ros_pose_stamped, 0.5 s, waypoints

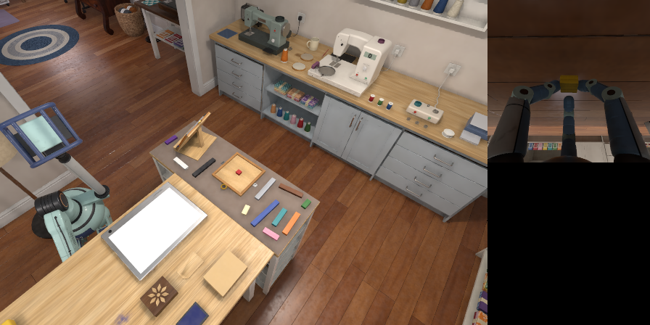R 415 34 77, 38 15 -91, 10 97 20, 24, tips 0 -22 147, 19 12 147, -13 8 144. Base. Camera 1085 598 2126, -55 28 -79, 45 89 0
pose: {position: {x: 0.4154, y: 0.0339, z: 0.0766}, orientation: {x: 0.070, y: 0.976, z: 0.089, w: 0.187}}
gripper: {position: 0.0242}
thumb: {thumb_x: 0.0000, thumb_y: -0.0222, thumb_z: 0.1467}
index: {index_x: 0.0193, index_y: 0.0119, index_z: 0.1474}
middle: {middle_x: -0.0133, middle_y: 0.0080, middle_z: 0.1442}
base: {forward: 0.0000, left: 0.0000, turn_left: 0.000}

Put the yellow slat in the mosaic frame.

pose: {position: {x: 0.4154, y: 0.0339, z: 0.0769}, orientation: {x: 0.070, y: 0.976, z: 0.089, w: 0.187}}
gripper: {position: 0.0089}
thumb: {thumb_x: 0.0000, thumb_y: -0.0167, thumb_z: 0.1448}
index: {index_x: 0.0142, index_y: 0.0046, index_z: 0.1448}
middle: {middle_x: -0.0131, middle_y: 0.0080, middle_z: 0.1443}
base: {forward: -0.0572, left: 0.0172, turn_left: -0.052}
